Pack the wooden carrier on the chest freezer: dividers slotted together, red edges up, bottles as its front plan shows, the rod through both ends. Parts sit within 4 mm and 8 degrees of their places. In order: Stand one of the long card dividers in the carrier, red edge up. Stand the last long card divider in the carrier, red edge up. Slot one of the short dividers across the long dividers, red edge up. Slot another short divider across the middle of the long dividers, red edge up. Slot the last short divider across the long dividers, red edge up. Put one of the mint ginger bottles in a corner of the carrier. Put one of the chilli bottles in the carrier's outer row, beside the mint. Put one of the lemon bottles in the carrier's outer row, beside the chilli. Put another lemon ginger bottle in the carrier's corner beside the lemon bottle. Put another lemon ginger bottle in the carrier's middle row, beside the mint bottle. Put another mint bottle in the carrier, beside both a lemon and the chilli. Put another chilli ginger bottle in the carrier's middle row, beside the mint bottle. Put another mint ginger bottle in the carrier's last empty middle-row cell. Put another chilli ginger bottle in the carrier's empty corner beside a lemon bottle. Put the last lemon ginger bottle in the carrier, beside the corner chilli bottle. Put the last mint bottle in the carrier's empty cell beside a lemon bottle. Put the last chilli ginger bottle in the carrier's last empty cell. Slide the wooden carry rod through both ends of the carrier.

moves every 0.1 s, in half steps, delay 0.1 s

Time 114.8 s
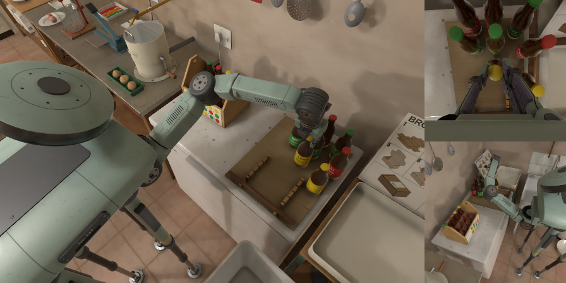C554 R569680381525594523567500426026e481646413

R428466543502486499500
R412474553500482500500
R405476556498482501500e425488553
R401474558501482502500
R402472555501482502500
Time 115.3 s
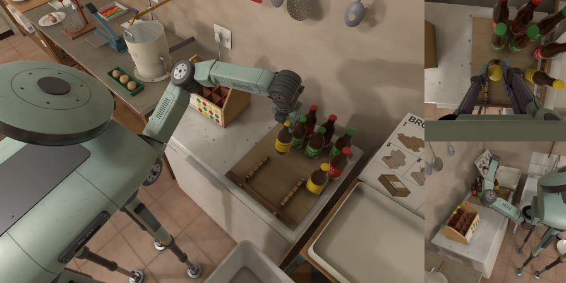C554 R549672393523594526576499435026e465641424

R402470555501480502500
R401472558500480500500
R403476557500480500500e413500532
R403478557501480502500
R399476559499480503500
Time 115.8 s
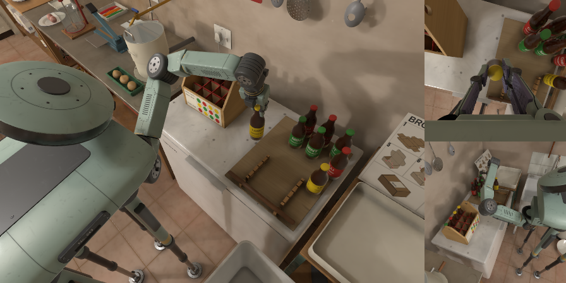C554 R524666408518594530586499449026e442638434

R402474560498482501500
R404474559500482500500
R406476558501480502500e417512513
R407476560501480502500e420516509
R409476565500480500500e417512502
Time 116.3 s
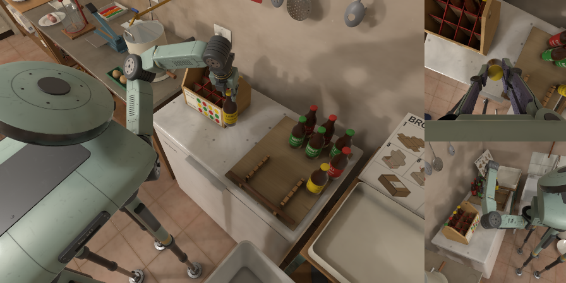C554 R498660423512594532593500464026e419640439

R418478579500476500500e417504493
R434484589498476501500e430500489
R450492601499474503500e449502491
R463498608501472502500
R470500609502472499500
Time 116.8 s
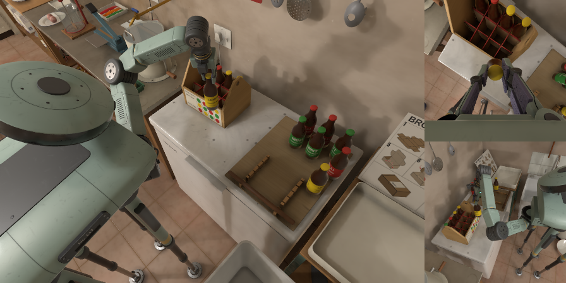C554 R481657446504594533599501485026e400642438

R473498610502474499500
R473498612502472499500
R474500609500472500500
R478502599500476500500
R482502584502480499500
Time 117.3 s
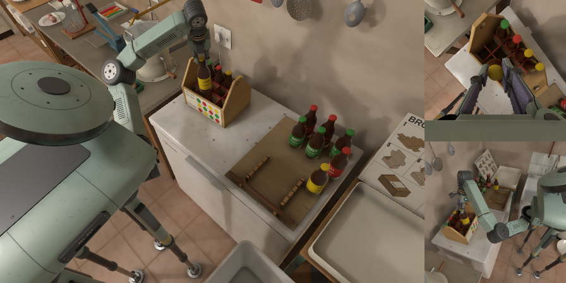C554 R474657475496594533600501510026e398643438

R485502576502482499500
R486502569502482499500
R489502561503484501500
R491500551503488501500
R495498531502492499500
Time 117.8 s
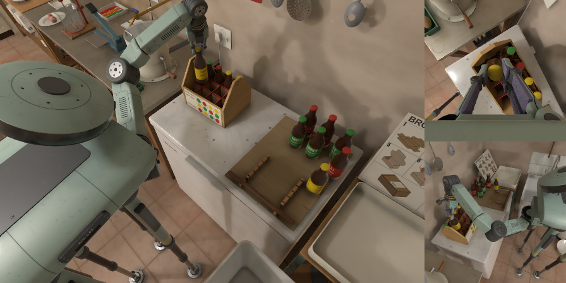C554 R469658493491594533597501526026e402643439

hold
R502498499500500500500
hold
hold
R499506503500494500500
